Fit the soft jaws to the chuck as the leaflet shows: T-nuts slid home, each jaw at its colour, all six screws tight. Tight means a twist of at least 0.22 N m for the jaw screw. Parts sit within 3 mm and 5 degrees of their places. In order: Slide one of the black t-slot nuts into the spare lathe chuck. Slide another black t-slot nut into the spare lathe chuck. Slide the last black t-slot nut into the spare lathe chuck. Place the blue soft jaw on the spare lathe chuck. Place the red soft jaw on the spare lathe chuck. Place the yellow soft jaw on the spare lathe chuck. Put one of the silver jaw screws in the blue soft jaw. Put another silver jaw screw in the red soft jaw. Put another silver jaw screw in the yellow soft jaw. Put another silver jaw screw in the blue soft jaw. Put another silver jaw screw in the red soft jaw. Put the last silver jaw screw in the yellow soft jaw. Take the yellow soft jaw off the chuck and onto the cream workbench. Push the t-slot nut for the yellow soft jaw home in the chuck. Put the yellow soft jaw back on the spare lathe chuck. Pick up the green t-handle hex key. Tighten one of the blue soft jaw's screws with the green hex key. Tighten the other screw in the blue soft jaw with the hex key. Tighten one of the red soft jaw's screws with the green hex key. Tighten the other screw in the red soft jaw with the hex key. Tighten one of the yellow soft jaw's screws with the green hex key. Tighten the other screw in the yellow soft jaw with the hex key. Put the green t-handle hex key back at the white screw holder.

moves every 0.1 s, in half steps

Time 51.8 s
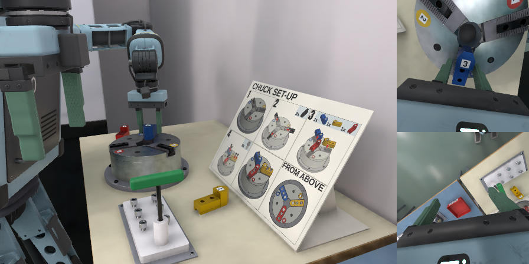C518 R460532343500600500500500600110e395473301 L463578486500600500401500514046e447504559

L500494500500500500504
L500486500
L500472500500502500510
L500454500
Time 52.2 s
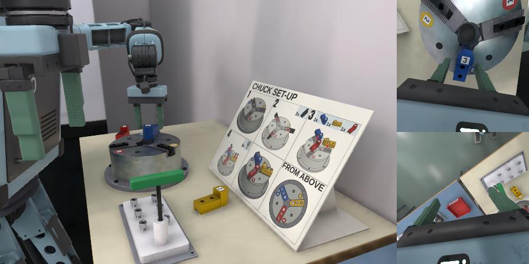C518 R460532343500600500500500600110e395473301 L463573486500600500401500515057e447503559

L498442500
L498448500
L498466500
L500484500
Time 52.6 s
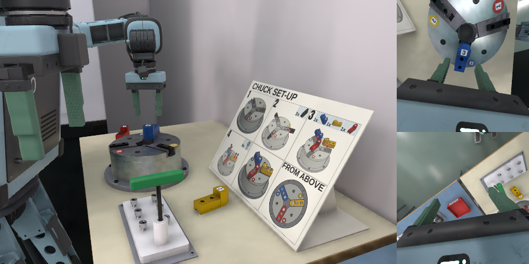C518 R459532343500600500500500600110e395473301 L462563486500600500401500514057e445498560

hold
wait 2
B500499501
B500496503
B499492506
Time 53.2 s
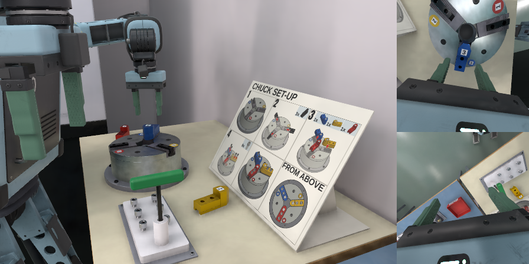C518 R460532343500600500500500600110e395473300 L462563486500600500401500514057e445497560

B499488509
B499483512
B499480515
B499477518
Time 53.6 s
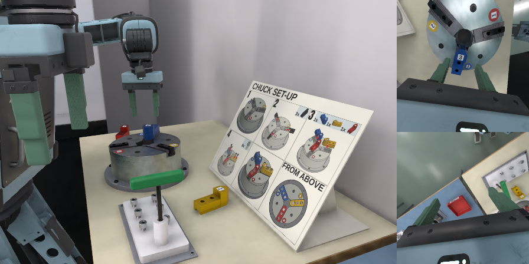C518 R463532338500600500496500600110e400473294 L460563481500600500401500510057e440498555

B498473520
B498470522
B498468523
B498467525
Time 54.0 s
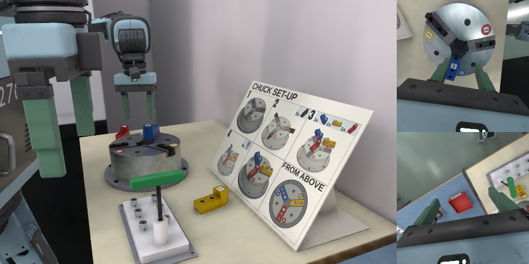C518 R469532331500600500490500599110e409473282 L456563473500600500400500504057e432498546

B498465526
B499464527
B499463528
B498463528
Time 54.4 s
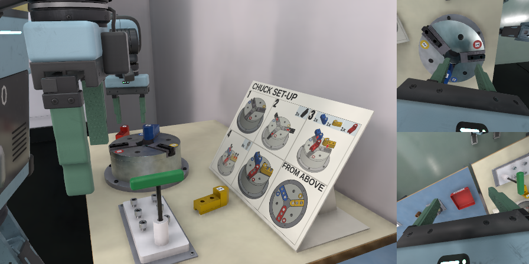C518 R477532323500600500481500598110e422473269 L453563464500600500400500495057e422498533

B498463527
B498464526
B498465526
B498467525
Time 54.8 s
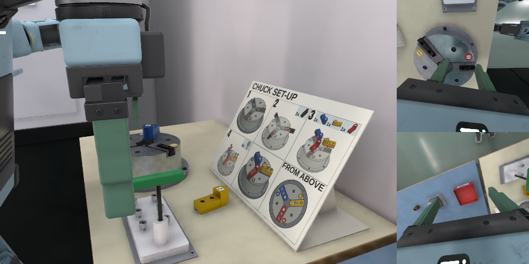C518 R486532315500600500473500596110e435473257 L450563453500600501401500487057e414498520

B499470523
B499472521
B499475518
B498478516
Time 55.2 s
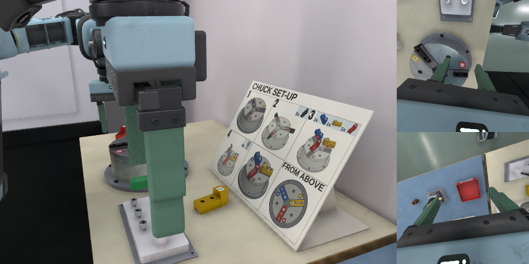C518 R494532309500600500467500594110e446473248 L449563445500600501402500481057e408498510

B499482514
B499486511
B499490508
B499494504
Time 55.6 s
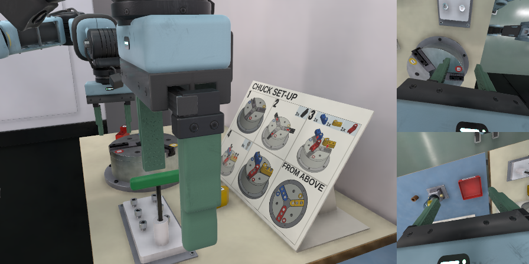C518 R498532306500600500464500593110e452473244 L448563441500600501403500477057e405497504

hold
hold
hold
hold
